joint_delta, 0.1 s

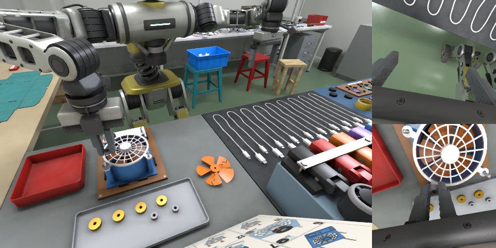R joints 105 59 -108 106 -84 83 58, 430 -280 918, 1 0 -100, 23 97 0, 15. L joints 124 100 -106 132 -83 106 -146, 266 381 972, 0 0 -100, 0 -100 0, 110. Torso joints 366. Base. Camera 789 -259 1223, -70 38 -60, 47 88 0

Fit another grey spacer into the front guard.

R519582493633488514553485 L500500499501499499500500 B500500500
